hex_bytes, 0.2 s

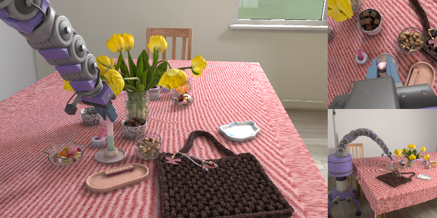R -169 390 1004, 28 84 47, 86 0 -52, 19. Base. Camera 534, 0 34 94, 100 0 0

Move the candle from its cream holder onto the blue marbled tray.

8098027F48377FC7ACD70800800800
